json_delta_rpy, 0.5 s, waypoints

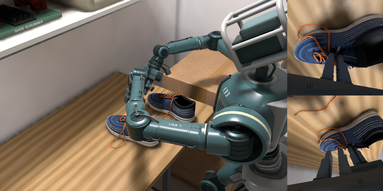R 522 -109 163, 20 57 -80, -89 45 10, 14. L 520 22 109, 14 16 -98, -77 64 0, 7. Base. Camera 24 884 919, 37 -73 -57, -90 -43 -3

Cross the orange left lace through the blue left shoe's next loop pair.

{"right": {"position": {"x": 0.1, "y": -0.1, "z": 0.0}}, "left": {"position": {"x": 0.0, "y": 0.0, "z": 10.0}, "rotation": {"roll": 1.0, "pitch": -0.5, "yaw": -1.5}, "grip": 0.08}}
